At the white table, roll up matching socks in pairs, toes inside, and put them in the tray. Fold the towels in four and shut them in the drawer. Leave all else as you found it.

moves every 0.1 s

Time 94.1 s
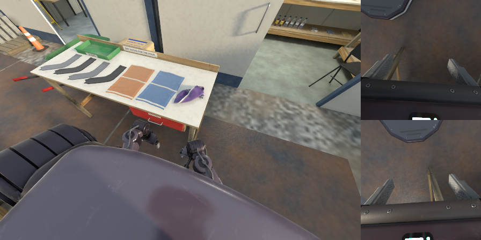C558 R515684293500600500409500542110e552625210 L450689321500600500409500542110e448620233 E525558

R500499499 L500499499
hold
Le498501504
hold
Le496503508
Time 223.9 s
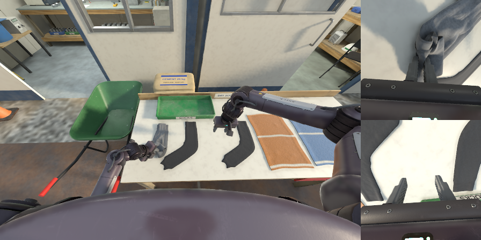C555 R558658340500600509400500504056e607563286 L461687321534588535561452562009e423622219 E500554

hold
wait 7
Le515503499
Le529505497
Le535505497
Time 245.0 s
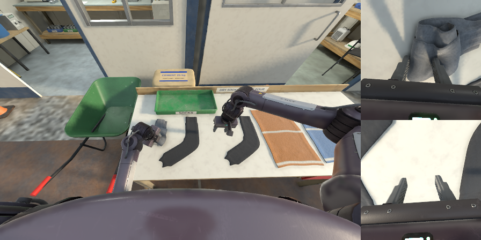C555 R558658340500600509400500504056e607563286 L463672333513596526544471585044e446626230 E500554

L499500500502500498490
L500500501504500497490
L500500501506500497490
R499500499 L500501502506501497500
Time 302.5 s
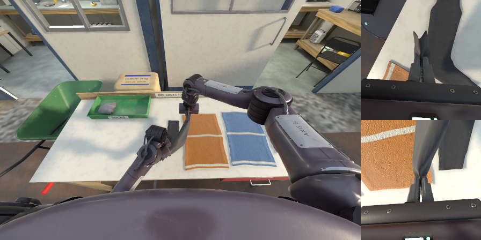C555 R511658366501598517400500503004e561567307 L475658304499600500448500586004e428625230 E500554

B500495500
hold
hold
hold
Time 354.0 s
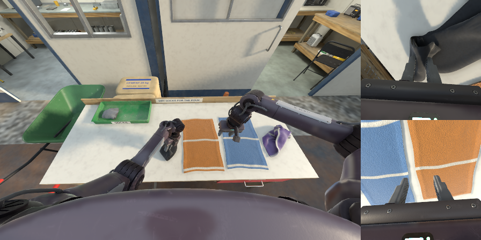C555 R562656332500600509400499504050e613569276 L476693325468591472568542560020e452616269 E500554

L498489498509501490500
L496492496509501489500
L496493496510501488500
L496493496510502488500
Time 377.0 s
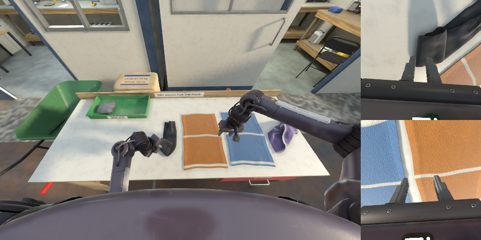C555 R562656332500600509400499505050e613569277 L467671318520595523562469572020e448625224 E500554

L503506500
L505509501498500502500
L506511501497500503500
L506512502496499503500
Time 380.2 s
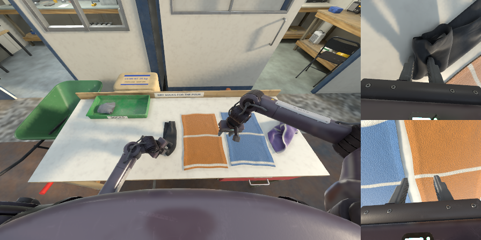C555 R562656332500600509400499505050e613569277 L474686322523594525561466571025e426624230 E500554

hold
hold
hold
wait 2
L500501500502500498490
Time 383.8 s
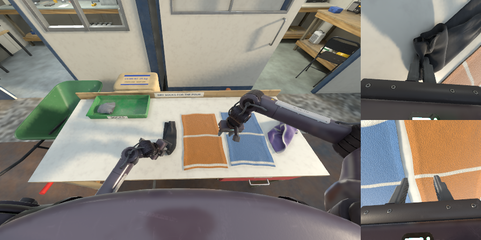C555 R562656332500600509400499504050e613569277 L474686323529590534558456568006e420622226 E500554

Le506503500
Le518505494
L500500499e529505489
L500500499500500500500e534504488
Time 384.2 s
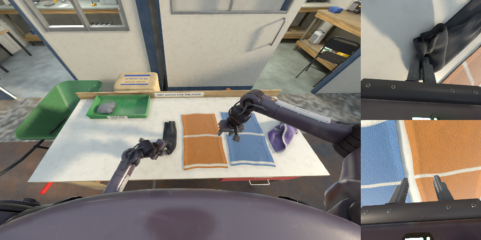C555 R562656332500600509400499505050e613569277 L474686323529590534558455568006e427624222 E500554

Le535503489
L499501499e534501491
Le533500493
L499500499499500501500e527499496
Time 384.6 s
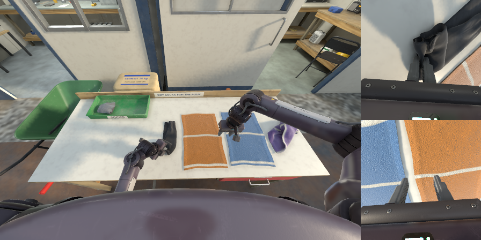C555 R562656332500600509400499505050e613569277 L474686323529590534558455568006e442624218 E500554

L499497499498500502500e515500502
L499493499496500504500
L499489499493500506500
L499487501492499506500
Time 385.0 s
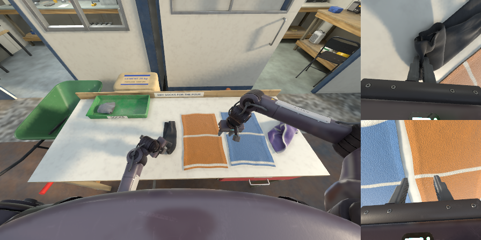C555 R562656332500600509400499505050e613569277 L474682323523594527561465571006e445624219 E500554

L499487503491498507500
L500487505490497507500
L500489507490496507500
L500490508490495508500
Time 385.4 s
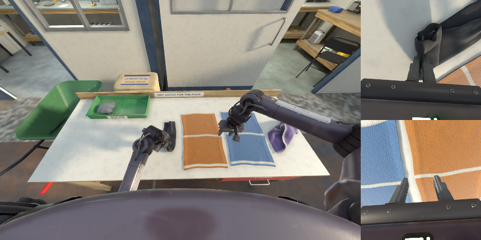C555 R562656332500600509400499504050e613569277 L474677325511598513560483578006e445626229 E500554

L499490508489494508500
L499491509489494507500
L501492509490493507500
L503494509490493507500
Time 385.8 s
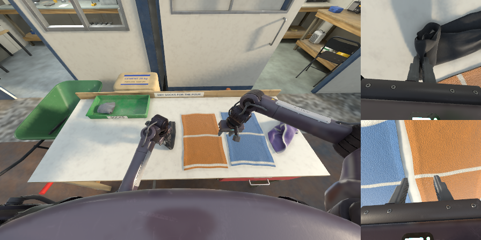C555 R562656332500600509400499505050e613569276 L475674330499600498553502585006e447625243 E500554

L504497509489492506500
L505498510488492506500
L505498510488492506500
L505499510489491505500
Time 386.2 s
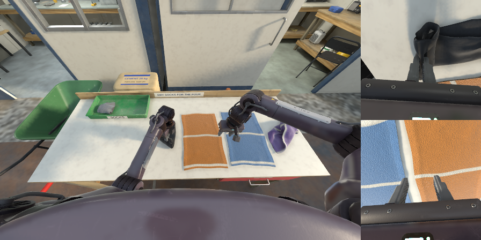C555 R562656332500600509400499505050e613569276 L477673334491597479541522589006e451621258 E500554

L504500510489491505500
L503501510490491504500
L502503510491490503500
L501504510492490503500
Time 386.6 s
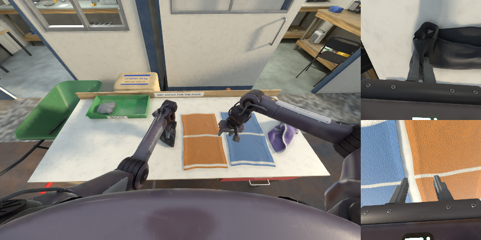C555 R562656332500600509400499504050e613569276 L479675339490592463526538589006e456614272 E500554

L500505511493490502500
L500507510494491501500
L500508510496493501500
L499508508497495501500
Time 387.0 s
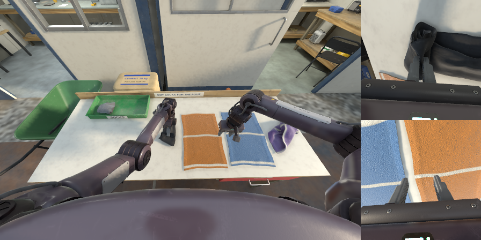C555 R562656332500600509400499505050e613569276 L479678344493589454514546588006e458604284 E500554

L499506505
L499503502500498500500
hold
L498499498
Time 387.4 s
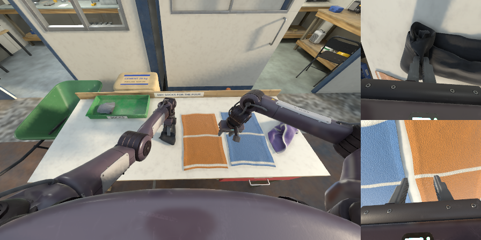C555 R562656332500600509400499505050e613569276 L479680346494588453512547587006e459598290 E500554

hold
hold
hold
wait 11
L499499496
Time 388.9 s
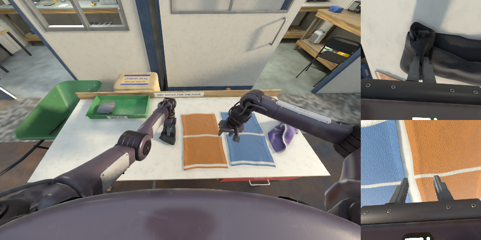C555 R562656332500600509400499504050e613569276 L479680346494588454512547588006e459598290 E500554

L498499495501500500500
L498499494
L498500494501500500500
hold
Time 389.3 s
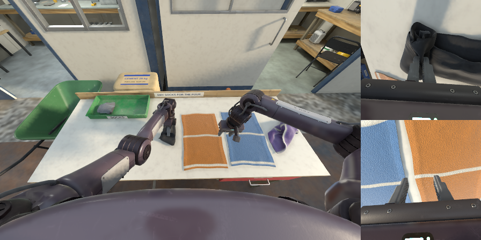C555 R562656332500600509400499504050e613569276 L479680345494589455512546588006e458601287 E500554

hold
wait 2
L498499498500500500516
hold
hold
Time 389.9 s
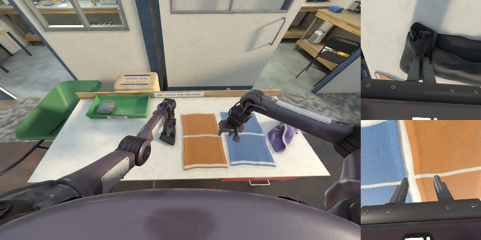C555 R562656332500600509400499505050e613569276 L479680345493589455512545588006e458601287 E500554

hold
hold
hold
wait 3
L499495499502500499500
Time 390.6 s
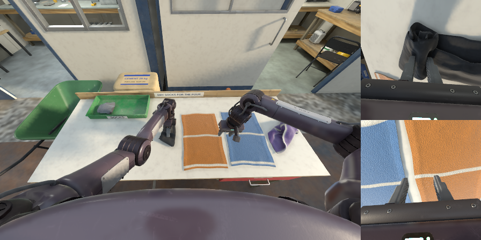C555 R562656332500600509400499504050e613569276 L479680345493589455512546588022e458601287 E500554

L500491500504500499500
L500486501506500499500
L499483502509500499500
L499483500511501498500
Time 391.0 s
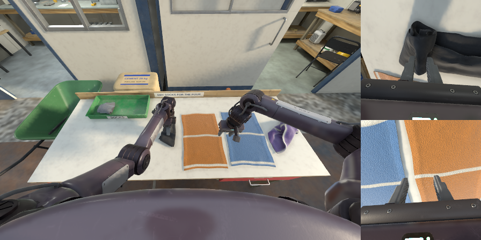C555 R562656332500600509400499504050e613569276 L479675347495593464513537592022e457608280 E500554

L500485497512502497500
L500488495514503497500
L500490494515504498500
L499491492514505498500
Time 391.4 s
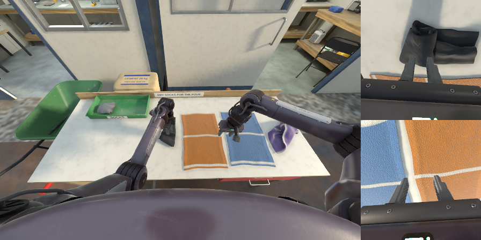C555 R562656332500600509400499505050e613569276 L479670345498599484518516597022e454617267 E500554

L498492490514506497500
L496496487513506496500
L495499484512507496500
L495501482512507496500
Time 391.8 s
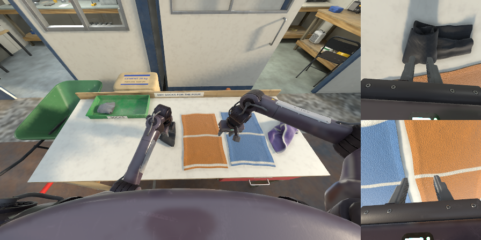C555 R562656332500600509400499505050e613569276 L478668340502600504528495596022e449624252 E500554

L495501482512507496500
L494501482512507496500
L494501483511507496500
L496501486509506497500
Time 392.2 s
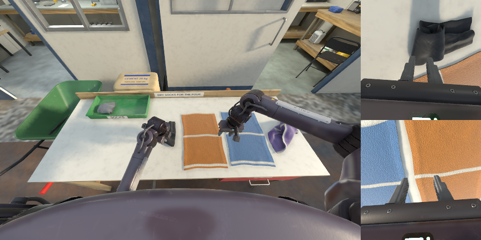C555 R562656332500600509400499505050e613569276 L476668333510597522537476590022e444626235 E500554

L497500490506504498500
hold
hold
hold
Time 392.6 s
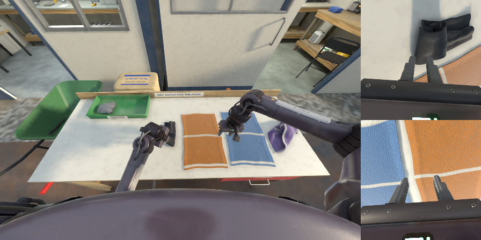C555 R562656332500600509400499505050e613569277 L476668331512596526540471587022e442626230 E500554

hold
hold
L499500499
hold
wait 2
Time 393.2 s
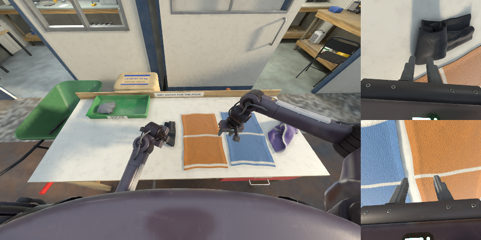C555 R562656332500600509400499505050e613569276 L476669331512596526540471587022e442626230 E500554

hold
R499498499e499502502 Le503504501
Re499505502 Le504508501
Re500508502 Le504512502
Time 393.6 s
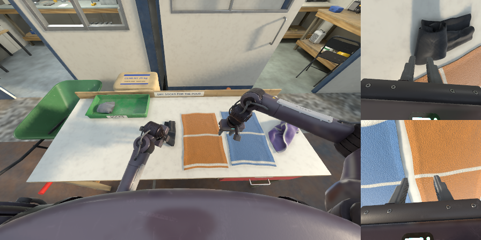C555 R562653332500600509400499505050e613568277 L476666331512596526540471587022e443625230 E500554

Re500510502 L499498499e505514503
Re500512502 Le505517504
R499498499e500513502 Le506519505
Re500513502 Le506520505
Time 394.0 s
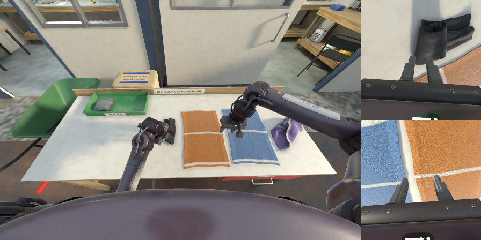C555 R562646332500600509400499504050e614565276 L476658331512596526540471587022e445625231 E500554

Re500510503 Le507519506
Re500506504 L500499499e506519506
R499499499e500502504 Le505517506
Re500500503 L499500500e505515506
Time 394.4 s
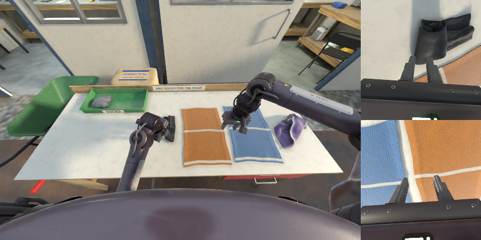C555 R562638332500600509400499505050e615560277 L476650331512596526540471587022e447625233 E500554

R499500498e499500503 Le504512505
Re499501503 L499500499e503509504
Le502505503
hold
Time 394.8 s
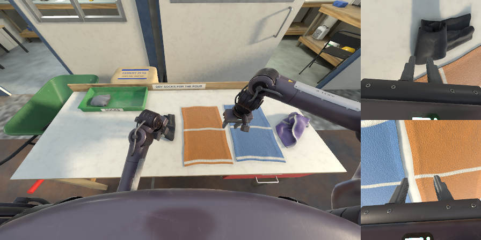C555 R562634332500600509400499505050e615556277 L476647331512596526540471587022e448626234 E500554

hold
L500503500500500500533
L500506501499500500500
L501509503498501501500
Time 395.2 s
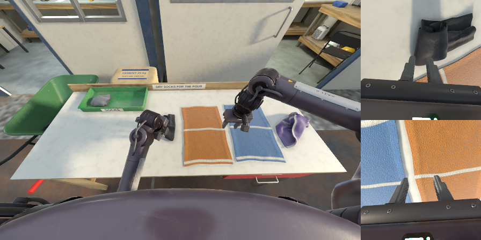C555 R562634332500600509400499505050e615557277 L476649332512596525540472587022e448626234 E500554

L502510504498501501500
L502512504498501501500
L502512504498501501500
R499499499 L502512504498500501500
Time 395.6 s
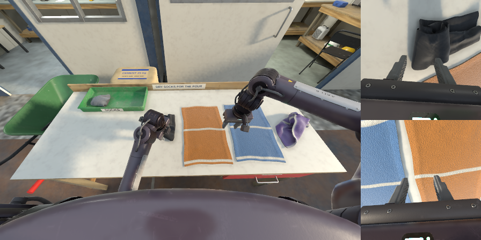C555 R562634332500600509400499505050e615557277 L478654334511597522542476588055e448626237 E500554

L501512503498500501500
L501512503
L501512502
L501513501500500500500
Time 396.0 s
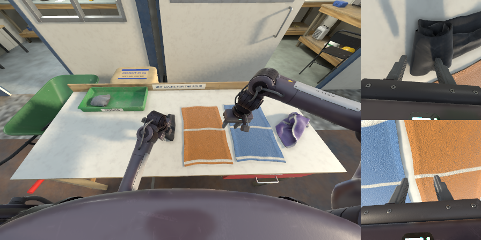C555 R562634332500600509400499505050e615557277 L478660335510597520542478588055e447626239 E500554

L500513500
L500510500
L500507500
L499504500
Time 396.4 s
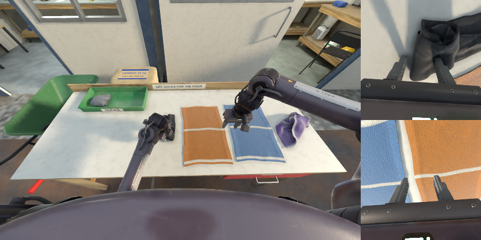C555 R562634332500600509400499505050e615557277 L479664336510597520542478588055e446626240 E500554

hold
hold
hold
L499500500501501500487
L500500500502501499500
